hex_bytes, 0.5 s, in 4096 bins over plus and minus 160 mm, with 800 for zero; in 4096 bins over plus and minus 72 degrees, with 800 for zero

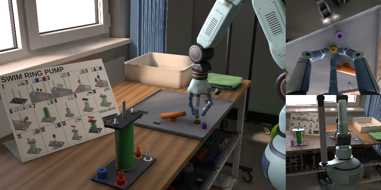R 227 514 1279, 0 100 -1, -98 0 -19, 26, tips 0 -21 147, 18 10 147, -18 11 146. Base. Camera 565, 0 32 95, 100 0 0

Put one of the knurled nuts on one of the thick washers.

7FD80384F800800800D0F800800800800800800800800800800800800
